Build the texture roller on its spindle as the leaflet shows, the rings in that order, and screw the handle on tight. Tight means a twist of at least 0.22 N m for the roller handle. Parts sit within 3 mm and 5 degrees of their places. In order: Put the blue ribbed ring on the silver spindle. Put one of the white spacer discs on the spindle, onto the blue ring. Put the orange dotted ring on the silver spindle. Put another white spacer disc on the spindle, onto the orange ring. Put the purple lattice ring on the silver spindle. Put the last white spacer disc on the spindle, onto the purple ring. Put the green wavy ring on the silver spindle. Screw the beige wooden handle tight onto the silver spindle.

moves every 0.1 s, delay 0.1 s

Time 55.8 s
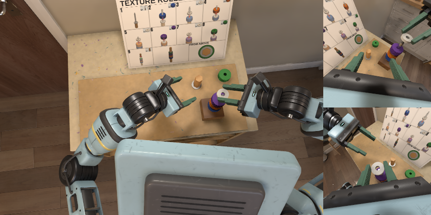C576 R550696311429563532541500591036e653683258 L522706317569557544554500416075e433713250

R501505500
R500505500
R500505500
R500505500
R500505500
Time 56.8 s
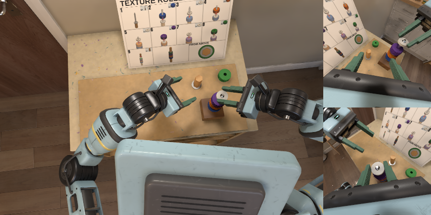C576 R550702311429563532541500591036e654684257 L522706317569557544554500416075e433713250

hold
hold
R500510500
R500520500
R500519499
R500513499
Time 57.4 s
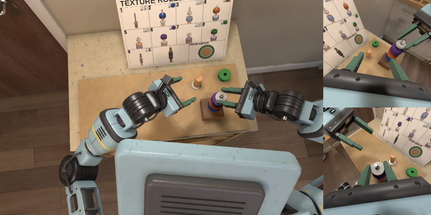C576 R550707311429563532541500591036e655686256 L522706317569557544554500416075e433713250

R500507500
hold
hold
R500502500500500499539
hold
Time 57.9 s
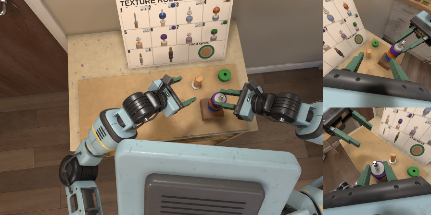C576 R550709311429563532541500591039e655686256 L522706317569557544554500416075e433713250

R500501500
hold
hold
hold
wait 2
R510495496
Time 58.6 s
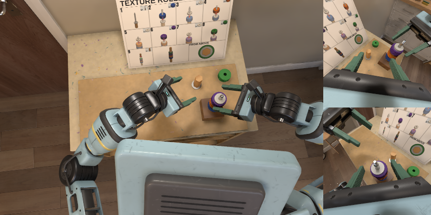C576 R550710311429563532541500591075e655686256 L522706317569557544554500416075e433713250

R521491492
R532492492500501501500
R536498496500503501500e513513466 Le500500500
R529514511500506501500
R517529527501508501500
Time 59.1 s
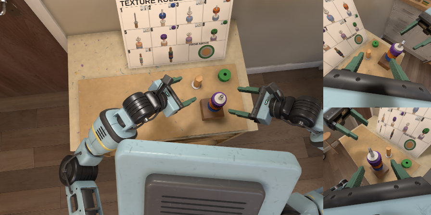C576 R565709310430562536545500589075e661690242 L523706317569557544554500416075e433713250

R512538535500509501500
R511537535501510502500
R511536534501510502500
R510536535501510501500
R508536536502510501500
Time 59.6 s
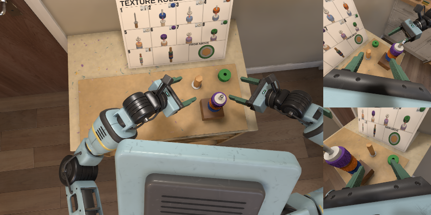C576 R571729329436560548560500580075e659690247 L522706317569557544554500416075e433713250

R506534535502509501500
R503526528501507501500
R501518520501505501500
R500509511
hold
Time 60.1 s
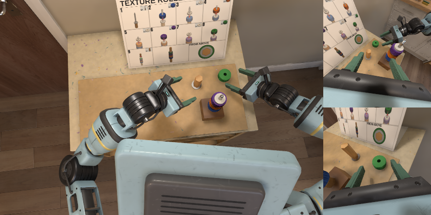C576 R573741342441557556569500573075e655690256 L522706317569557544554500416075e433713250

R500499501500501500500
hold
hold
R496505505
R491510510
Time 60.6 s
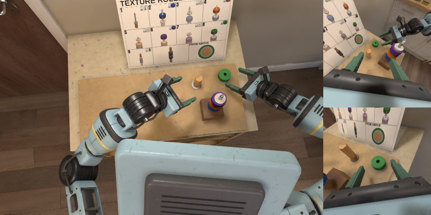C576 R572742343441557557569500572075e654690257 L522706317569557544554500416075e433713250

R488516513
R487519514e486501522
R489517511e488500518
R493512507e492501511
R497507503e496502505
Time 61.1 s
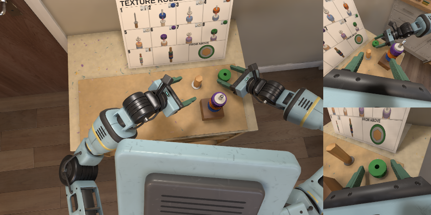C576 R566750349441557557569500572075e648691266 L522706317569557544554500416075e433713250

Re498499503
hold
hold
hold
hold
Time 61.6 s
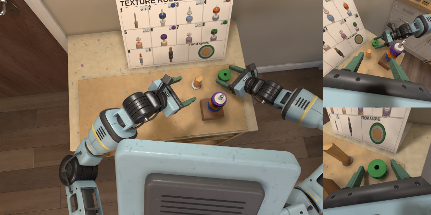C576 R566751350441557557570500572075e648691267 L522706317569557544554500416075e433713250

R500501500500500500460
R500500500500500500460
R500500500500500500460
R500500500500500500460
R500500500500500500490
R500500500500500500490
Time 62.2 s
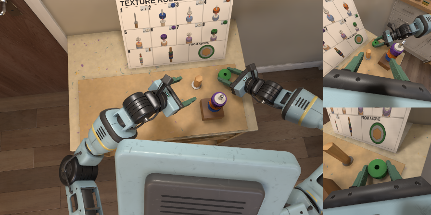C576 R566751350441557557570500572051e648691267 L522706317569557544554500416075e433713250

R500498500500500500490
R500487500
R500473501
R500458501
R500448500
R499445497500499500500
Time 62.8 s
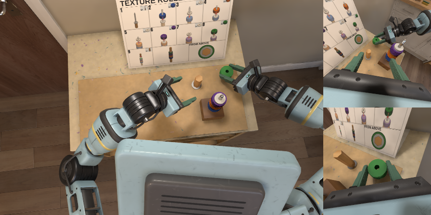C576 R566737350441557557570500572051e650688263 L522706317569557544554500416075e433713250

R496446492500497500500
R493447486500495500500
R490449481500493500500
R489451477500492500500
R488453473500491500500
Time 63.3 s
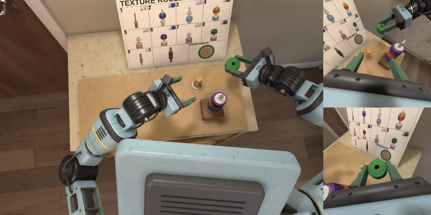C576 R563708342436557552563500578051e652684260 L522706317569557544554500416075e433713250

R485459468500490500500
R482467462500489500500
R480484455500489500500
R480499452500490500500
R483506460499492501500
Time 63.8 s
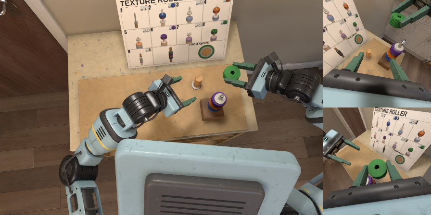C576 R554692322428558539547499588051e654683257 L522706317569557544554500416075e433713250

R488506472499494501500
R493504485
hold
hold
hold
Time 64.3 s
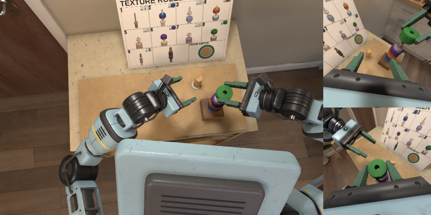C576 R549694311425557534541500591051e655684256 L522706317569557544554500416075e433713250

hold
R500504500
R500509500
R500511500
R500511500
R500514500
